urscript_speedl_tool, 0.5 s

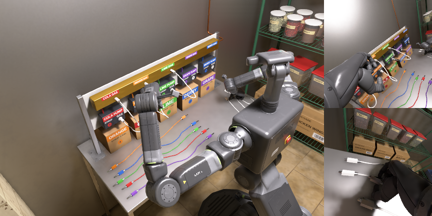R 460 1108 1388, -8 97 23, 94 0 33, 14, tips 17 25 106, 18 65 108, 6 44 74, -10 40 66, -22 39 59. L -49 646 830, 19 88 43, 15 41 -90, 18, tips 17 -24 106, 17 -70 107, 6 -43 74, -10 -41 66, -21 -39 59. Base. Camera 1103, -4 64 77, 100 6 0

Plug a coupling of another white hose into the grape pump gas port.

speedl(in_tool([0.002, -0.003, 0.000, 0.00, 0.00, 0.00]), a=5) # right
rq_move(246) # right
set_thumb([0.000, 0.012, -0.001]) # right
set_index([0.001, -0.015, 0.000]) # right
set_middle([0.000, 0.000, 0.000]) # right
set_ring([0.000, 0.000, 0.000]) # right
set_little([0.000, 0.000, 0.000]) # right
speedl(in_tool([-0.001, 0.000, 0.000, 0.00, 0.00, 0.00]), a=5) # left
rq_move(206) # left
set_thumb([0.000, 0.000, 0.000]) # left
set_index([0.000, 0.000, 0.000]) # left
set_middle([0.000, 0.000, 0.000]) # left
set_ring([0.000, 0.000, 0.000]) # left
set_little([0.000, 0.000, 0.000]) # left
set_base([0.000, 0.000, 0.000])
